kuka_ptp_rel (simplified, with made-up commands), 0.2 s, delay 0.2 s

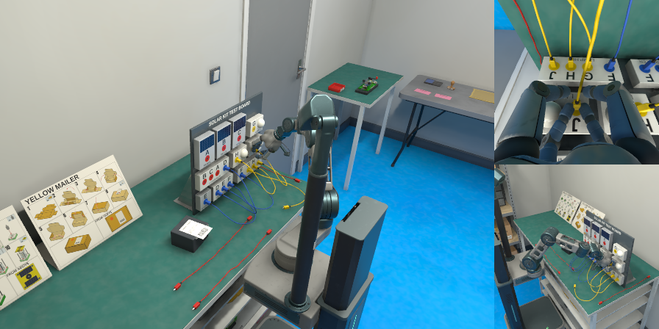R joints 93 -46 28 88 -36 30 -68, 534 -433 180, 65 4 -76, 49 74 46, 28, tips 0 -29 158, 28 0 158, 0 19 158, -18 0 158. Torso joints 585. Base. Camera -444 1044 1214, 49 -69 -53, -80 -60 4

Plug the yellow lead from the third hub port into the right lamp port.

PTP_REL {A1 -0.20, A2 0.24, A3 0.19, A4 -0.39, A5 -0.20, A6 0.25, A7 0.07}
GRIP(13.2)
